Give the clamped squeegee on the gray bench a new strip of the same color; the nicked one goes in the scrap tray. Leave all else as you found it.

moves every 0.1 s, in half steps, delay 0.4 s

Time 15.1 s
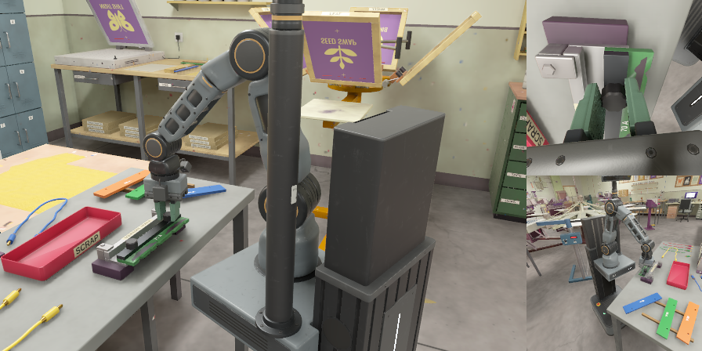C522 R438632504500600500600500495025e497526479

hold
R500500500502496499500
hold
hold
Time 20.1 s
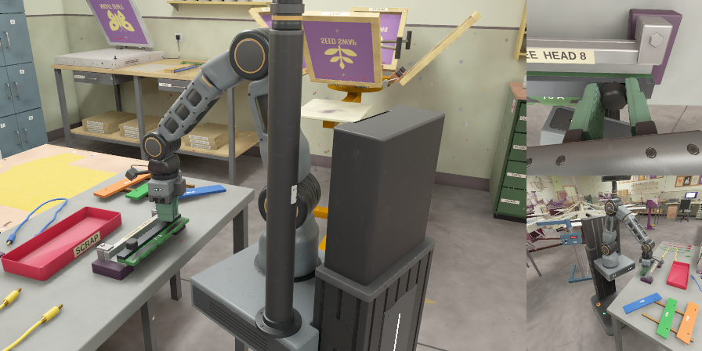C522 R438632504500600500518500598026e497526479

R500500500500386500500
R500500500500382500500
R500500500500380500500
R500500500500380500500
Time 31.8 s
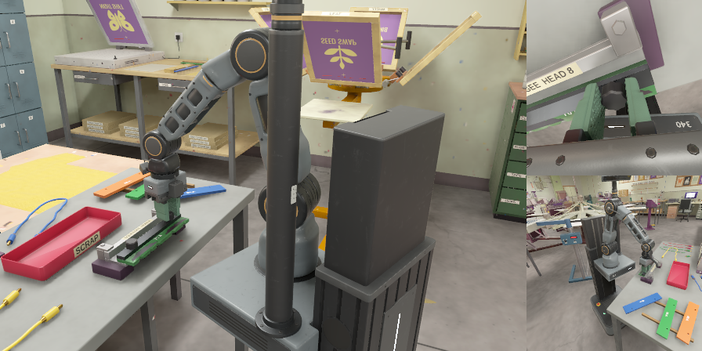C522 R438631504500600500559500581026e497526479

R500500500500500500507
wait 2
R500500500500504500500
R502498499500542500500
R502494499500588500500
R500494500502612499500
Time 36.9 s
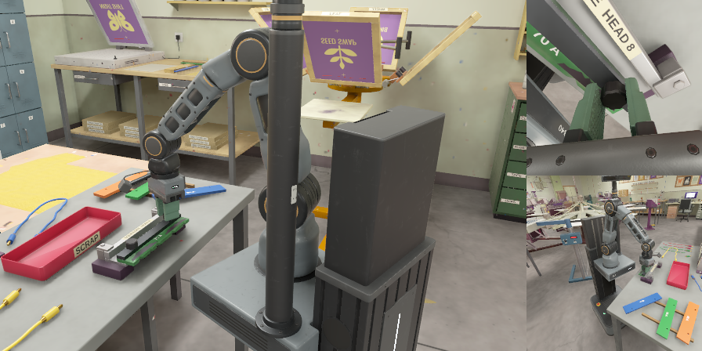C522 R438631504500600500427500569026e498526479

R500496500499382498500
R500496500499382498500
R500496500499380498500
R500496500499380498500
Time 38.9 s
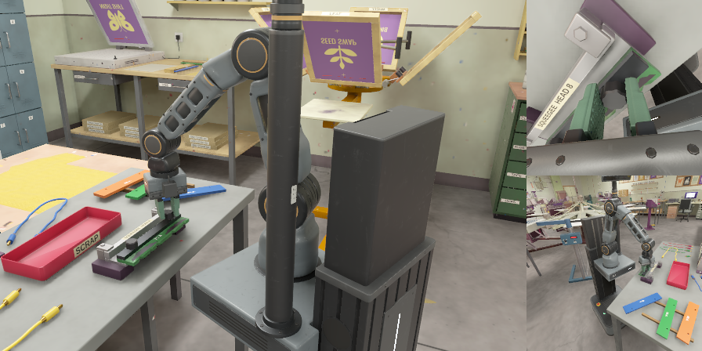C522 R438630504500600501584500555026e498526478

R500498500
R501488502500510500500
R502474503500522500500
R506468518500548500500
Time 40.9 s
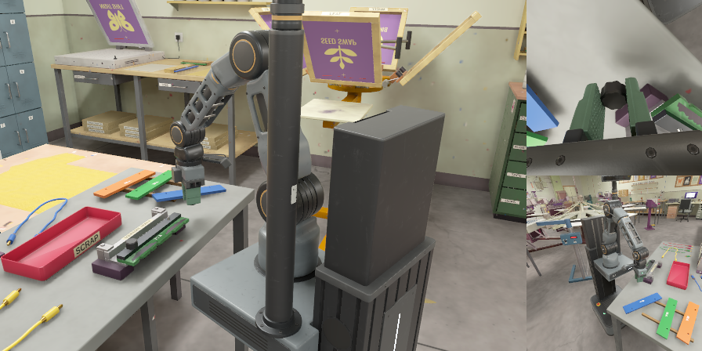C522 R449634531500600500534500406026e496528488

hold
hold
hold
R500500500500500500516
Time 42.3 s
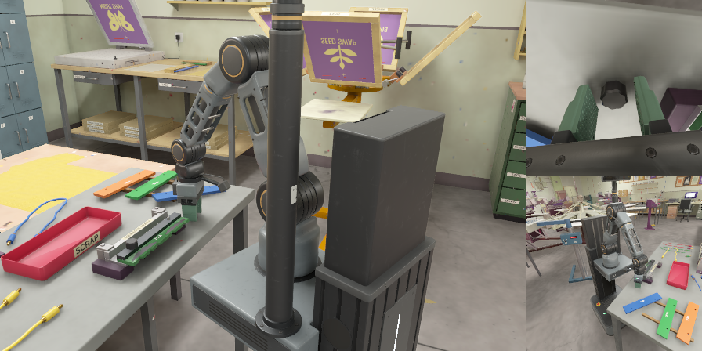C522 R449644531500600501489501401042e491531493

R489412473500590500500
R479424450500598500500
R469454425500600500500
R463482407500600500500
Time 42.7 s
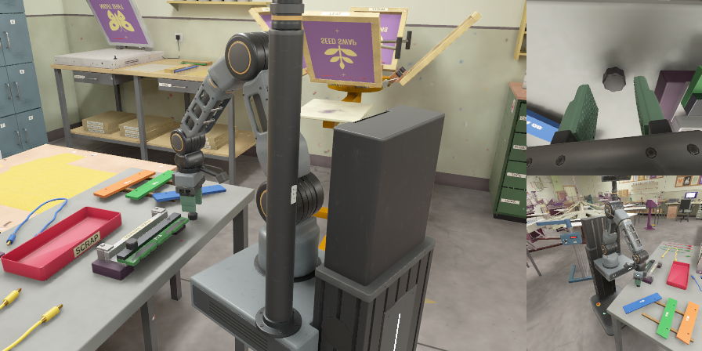C522 R449635531500600501475501403042e496528488

R461496401500600500500
R461500401500600500500
R461502398498602501500
R461504398498600501500
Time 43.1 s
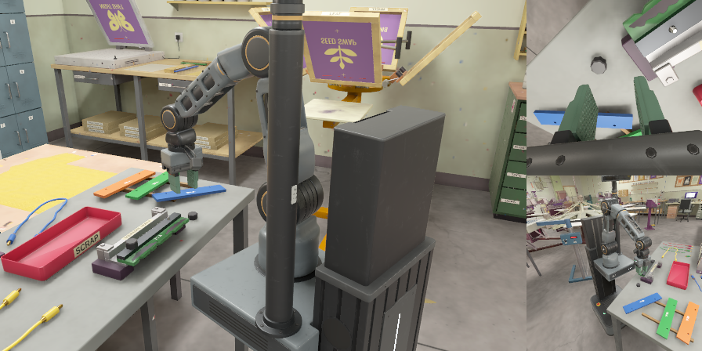C522 R445620520500600501418500443042e504525479

R461504401500600500500
R459506403500600500500
R459514403500598503500
R467528416500592503500
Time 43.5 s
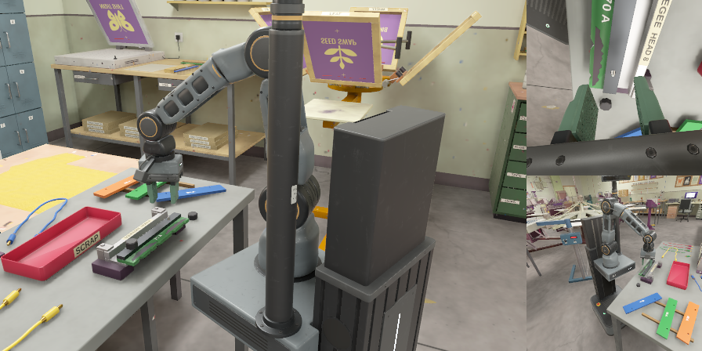C522 R436619499500600501401500515042e504524475

R480544445498578501500
R489554473498556501500
R495548491500528500500
R499534498500508500500
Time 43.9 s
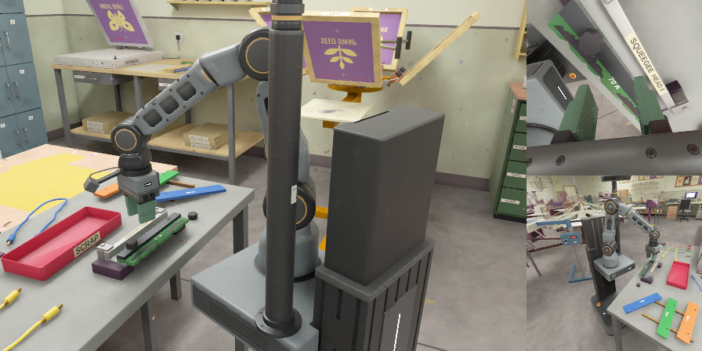C522 R428620477500600501438500578042e499525472

R500516500
hold
hold
R500500500500500500460
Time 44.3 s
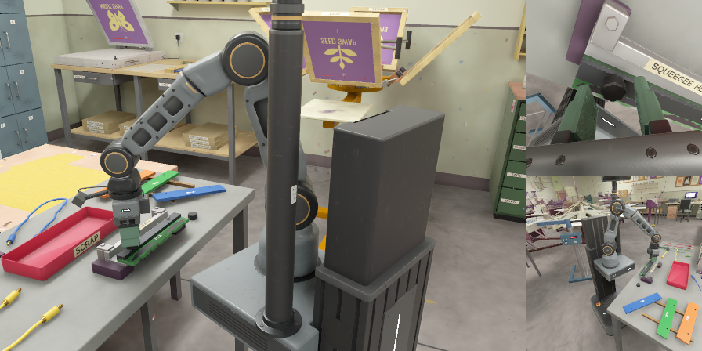C522 R424630470500600500476500597042e491527471

R500500500500500500460
R500500500500500500460
hold
R501500502500500500464
hold
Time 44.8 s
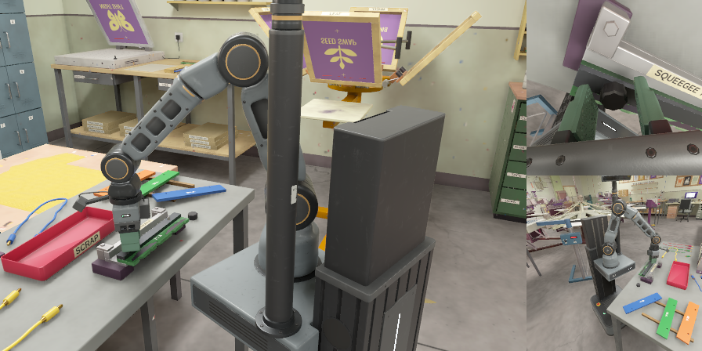C522 R424632470500600500476500597042e489528471

R501500502
hold
R501500502500482500500
R500500500500436500500
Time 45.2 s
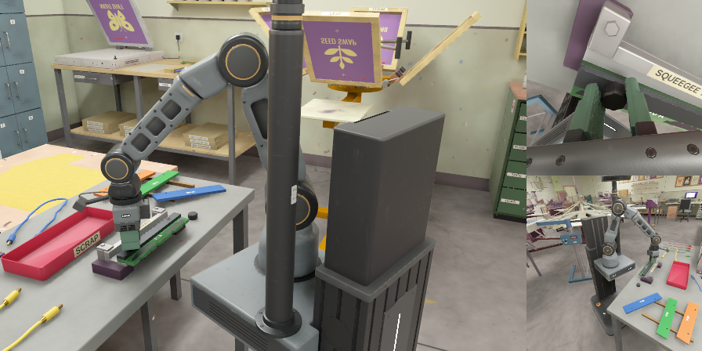C522 R424632470500600500476500597026e489528471

R500500500499396498500
R500500500499382498500
R500500500499380498500
R500500500499380498500
R500500500499380498500
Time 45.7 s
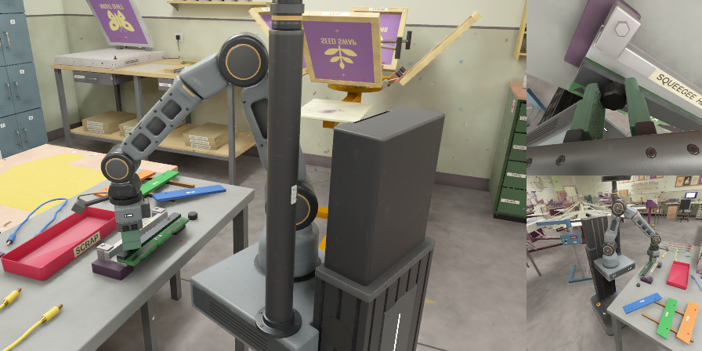C522 R424632470500600500456500590026e489528471

R500500500500380497500
R500500500500382497500
R500500500500382497500
R500500500500382497500
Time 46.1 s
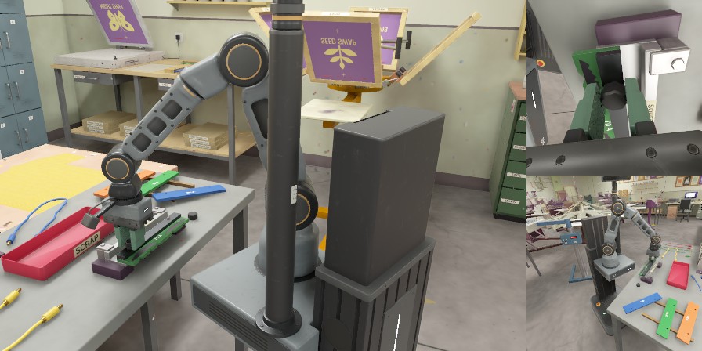C522 R424632470499600500403499523026e490528471

R500500500500380497500
R500500500500380497500
R501500502500382497500
R501500502502382499500
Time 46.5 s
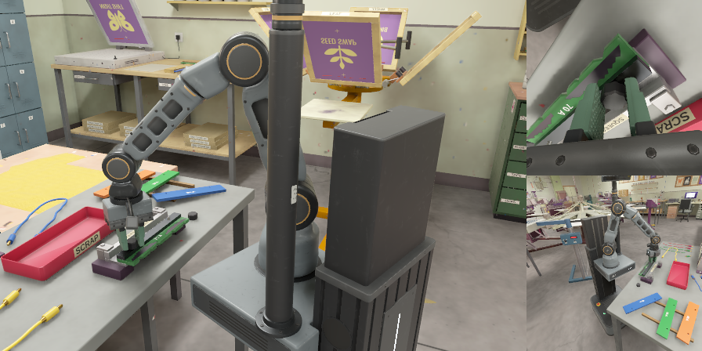C522 R424632470499600500422499438026e490528471

R500500500502380499500
R500498500502380499500
R500498500502380499500
R500498500502380499500
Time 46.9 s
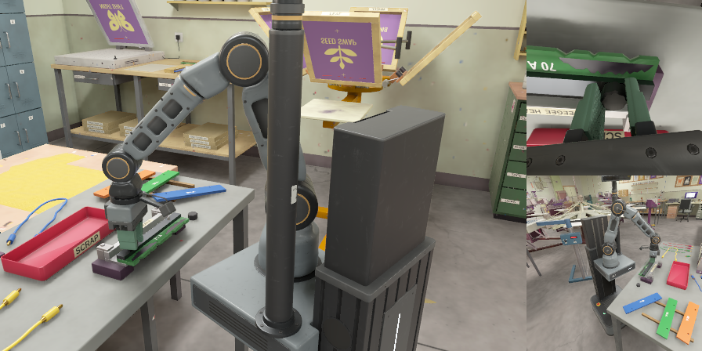C522 R425632470499600499500499400026e490528471

R500498500502380499500
R500498500500380500500
R500498500500382500500
R500498500500380500500
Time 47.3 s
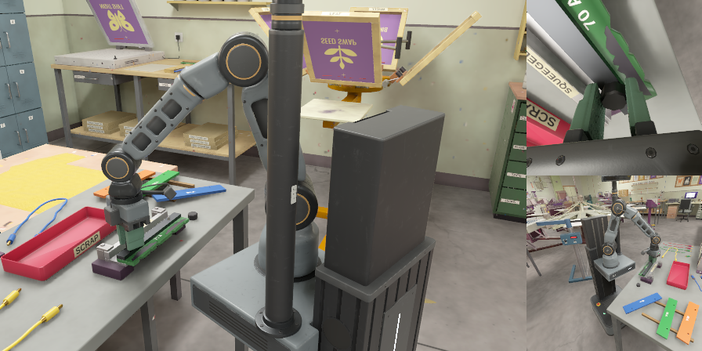C522 R424632470500600499578500437026e490528471

R500498500500382500500
R500498500500382500500
R500498500500380500500
R500498500499398498500
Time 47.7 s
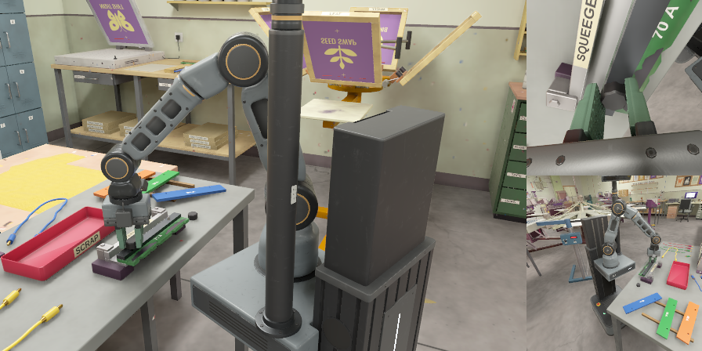C522 R424632470500600500598500522026e490528471

R500498500499444498500
hold
R500498500500498500500
hold
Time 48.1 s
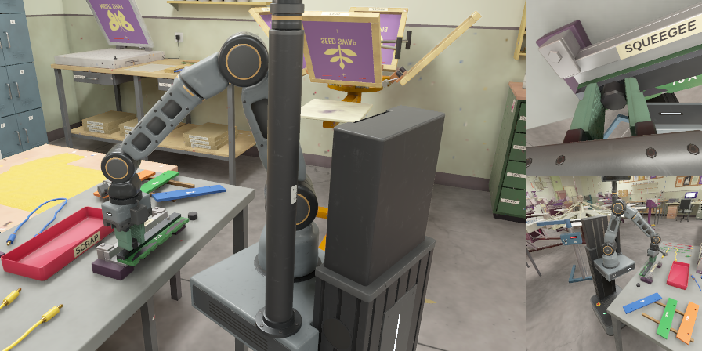C522 R424632470500600500544500590026e490528471

hold
hold
hold
hold
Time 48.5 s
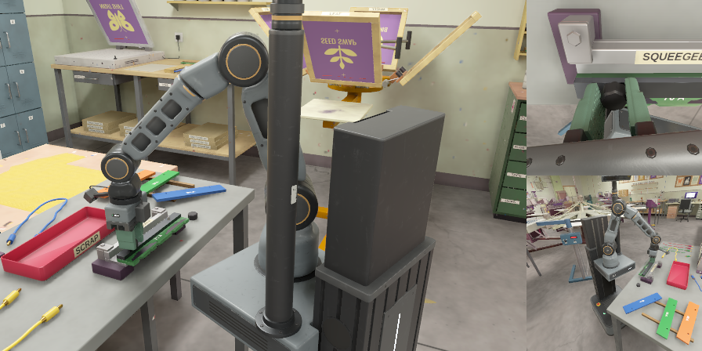C522 R424632470500600500520500598026e490528471

hold
R500496500500500500510
R500496500500500500507
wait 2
R501502502500520500500
R501502502500566500500
R500500500500602500500
R500500500500616500500
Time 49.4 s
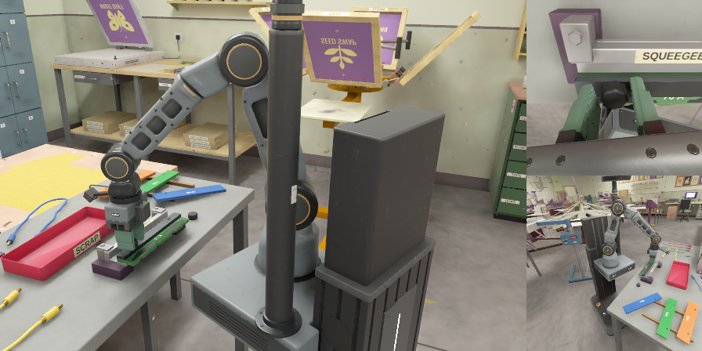C522 R424631470500600500520500598036e490528471

R502500499500620500500
R502500499500620500500
R500500500500618500500
R500500500500620500500
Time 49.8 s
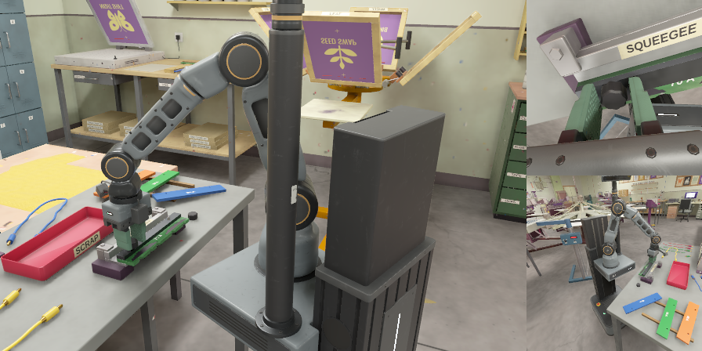C522 R424631470500600500560500580033e490528471

R500500500503620500500
R500500500503618500500
R500500500500618500500
R500500500500620500500
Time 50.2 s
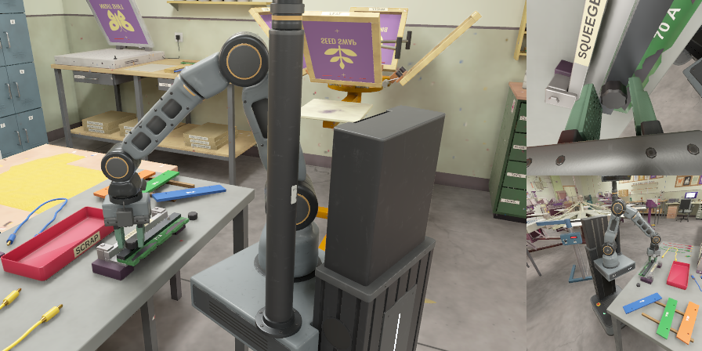C522 R425631470500600500600500504033e490528471

R500500500500620500500
R500500500501618502500
R501500502501618502500
R500500500500618500500
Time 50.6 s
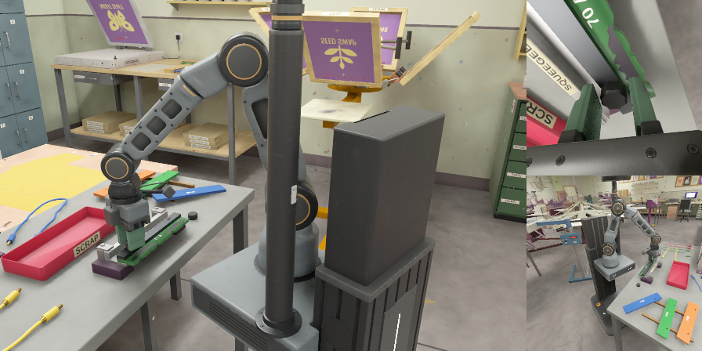C522 R424631470500600500565500424033e490528471

R500500500500620500500
R500500500500620500500
R500500500501620502500
R500500500501618502500
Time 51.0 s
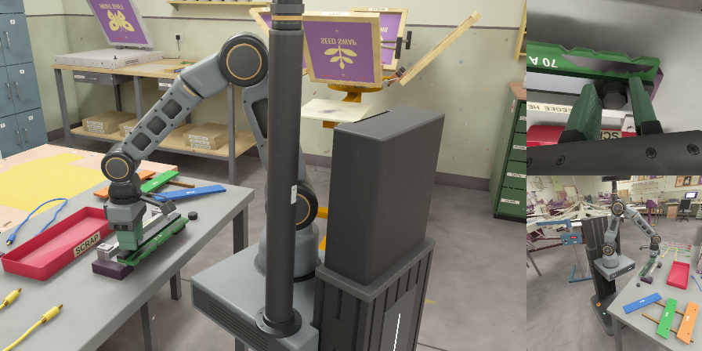C522 R425631470500600500482500402033e490528471

R500500500500618500500
R500500500500618500500
R500500500500620500500
R500500500501620502500
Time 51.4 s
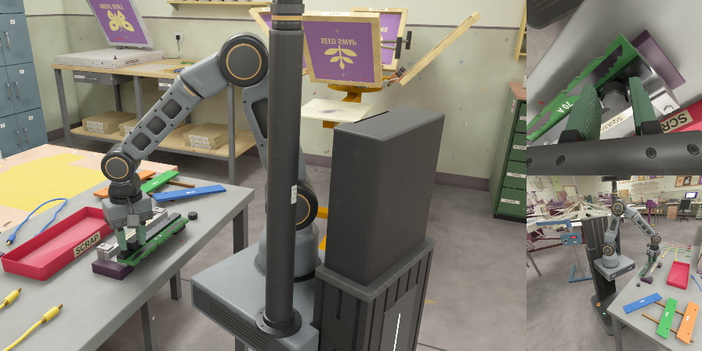C522 R424631470500600500411500454033e490528471

R501500502501620502500
R500500500500618500500
R500500500500600500500
R500500500500556500500
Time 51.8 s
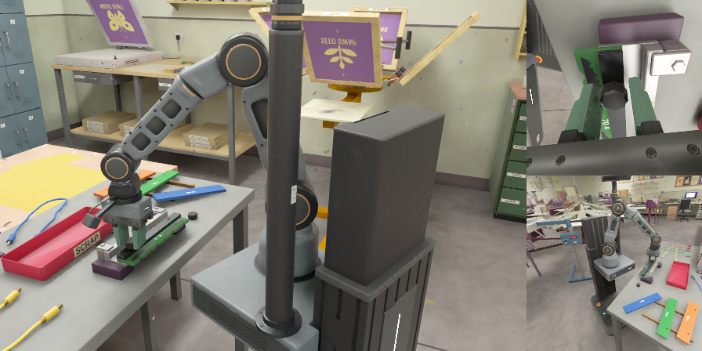C522 R424632470500600500408500539033e490528471

hold
hold
hold
hold
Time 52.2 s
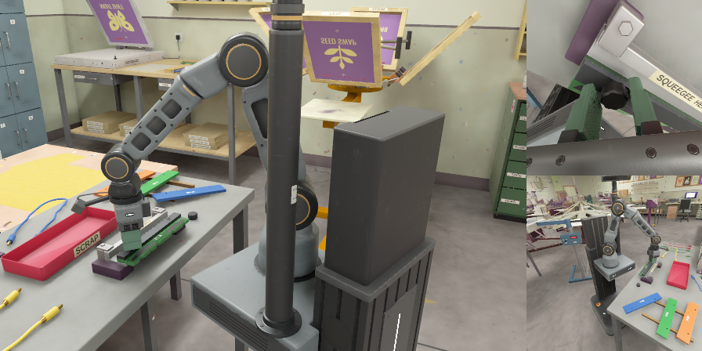C522 R424632470500600500469500595033e490528471

hold
R500502500
hold
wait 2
R500500500500500500493
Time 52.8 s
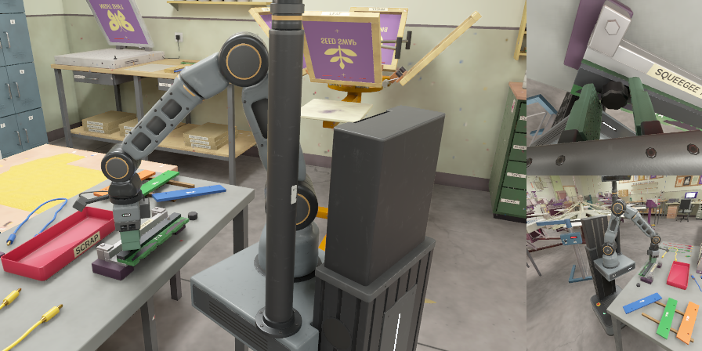C522 R424632470500600500475500597033e490528471

hold
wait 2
R500500500500500500493
hold
R500500500500482500493
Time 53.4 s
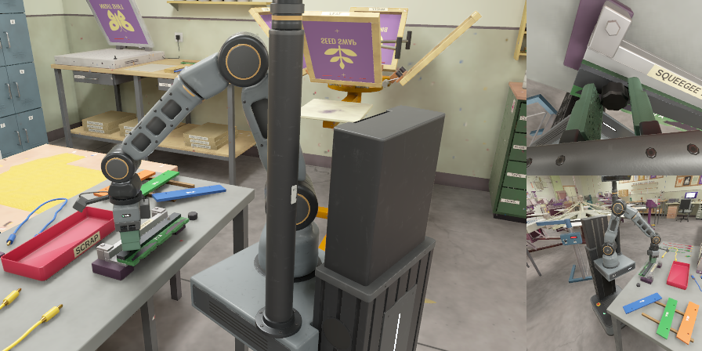C522 R424632470500600500475500597027e489528471

R500500500500436500504
R500500500500398500500
R500500500500384500500
R500500500500382500500
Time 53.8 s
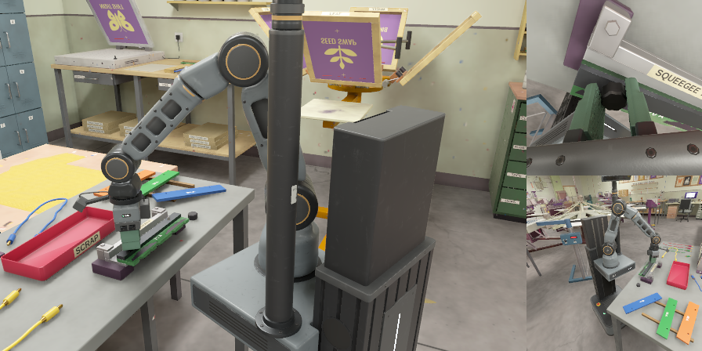C522 R424632470500600500474500597026e489528471

R500500500499380498500
R500500500499380498500
R500500500499380498500
R500500500499382498500
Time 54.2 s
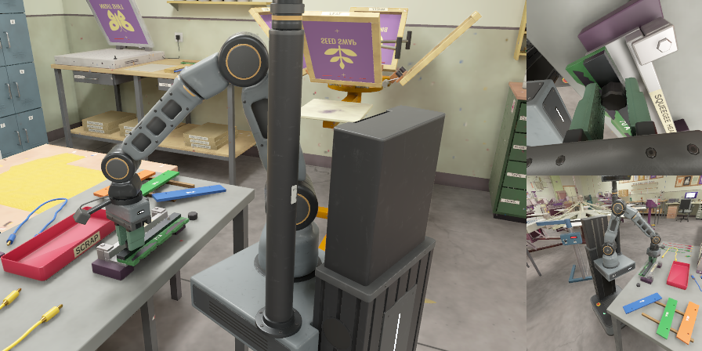C522 R424632470500600500415500553026e490528471

R500500500500382497500
R500500500500380497500
R500500500500382497500
R500500500500382497500
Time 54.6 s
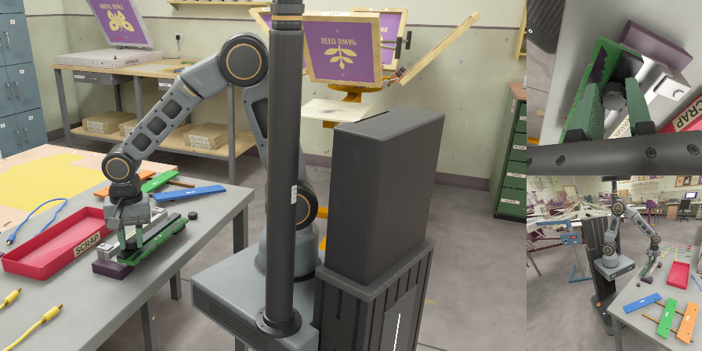C522 R424632470499600500406499467026e490528471

R500500500500382497500
R500500500502380499500
R500500500502380499500
R500500500500380500500
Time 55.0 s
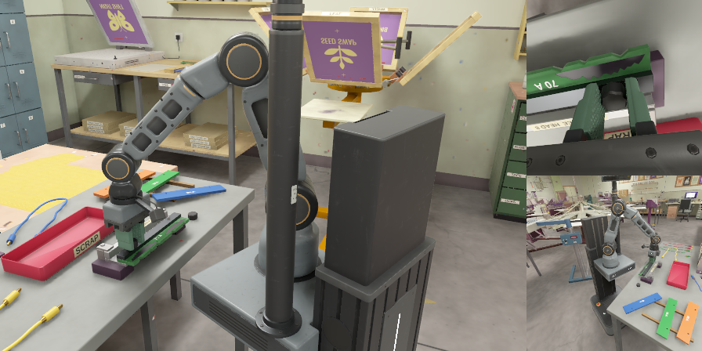C522 R424632470499600500467500406026e490528471

R500500500500382500500
R500500500500382500500
R500500500500380500500
R500498500499380498500
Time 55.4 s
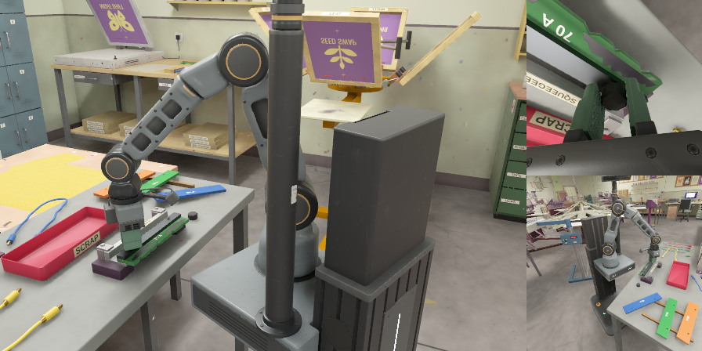C522 R424632470500600500553500415026e490528471

R500498500499380498500
R500498500499382498500
R500498500500380497500
R500498500500382497500
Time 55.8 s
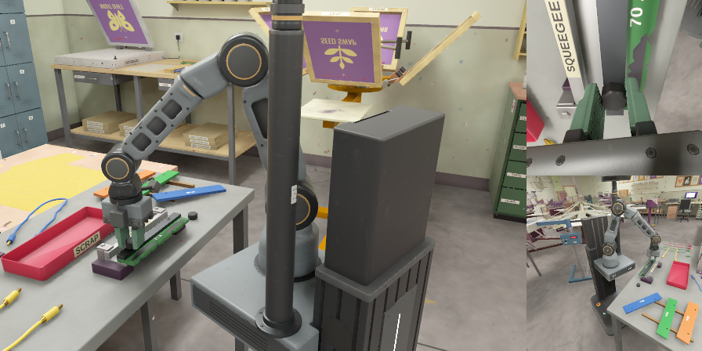C522 R424632470500600500599500489026e490528471

R500498500500380497500
R500498500502400499500
R500498500502444499500
hold
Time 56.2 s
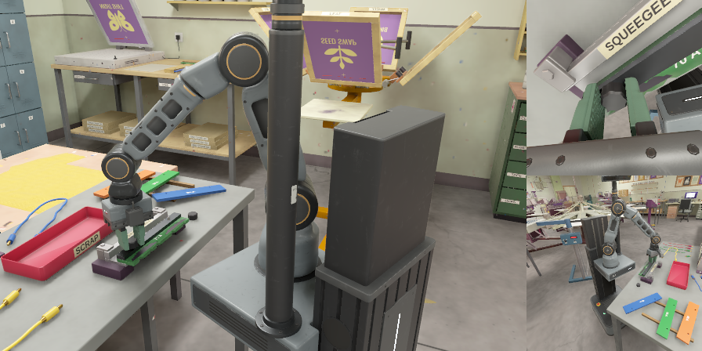C522 R424632470499600500571500571026e490528471

hold
R500498500502500499510
R500498500502500499507
hold
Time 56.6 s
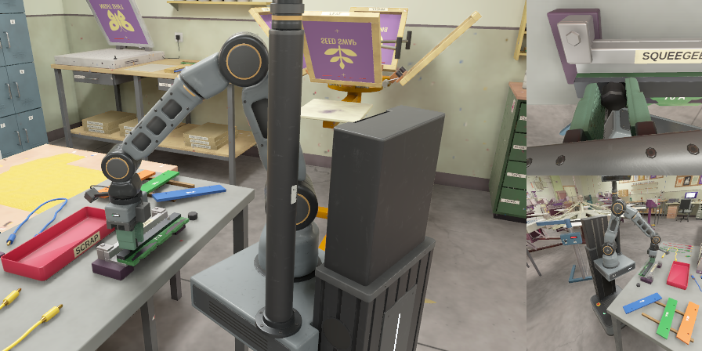C522 R424632470500600500521500598026e490528471

hold
R501502502500504500500
R501502502500540500500
R500500500500588500500
R500500500500612500500
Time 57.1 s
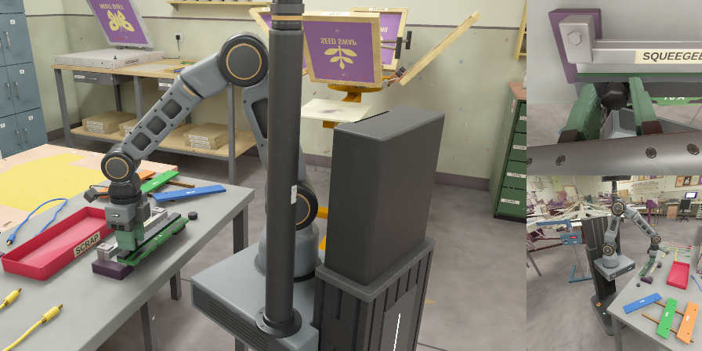C522 R424631470500600500521500598036e490528471

R500500500500618500500
R500500500501618502500
R500500500503618500500
R500500500500618500500
